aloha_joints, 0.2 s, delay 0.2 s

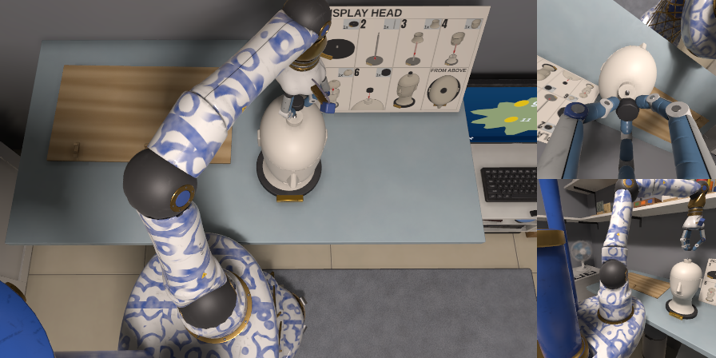R joints 150 -18 111 88 17 86 -130, 434 -170 370, -1 0 -100, -1 100 0, 27, tips 0 -20 146, 20 11 145, -19 11 146. Torso joints 571. Base. Camera -29 -116 1213, 33 0 -94, 1 -100 0
[2.622, -0.318, 1.936, 1.533, 0.291, 1.503, -2.274, 0.19, 0.000, -0.020, 0.146, 0.020, 0.011, 0.145, -0.019, 0.011, 0.146, 0.571, 0.000, 0.000, 0.000]

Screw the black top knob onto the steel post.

[2.610, -0.329, 1.935, 1.626, 0.305, 1.411, -2.290, 0.08, 0.000, -0.005, 0.139, 0.006, 0.001, 0.138, -0.004, 0.002, 0.138, 0.571, 0.000, 0.000, 0.000]
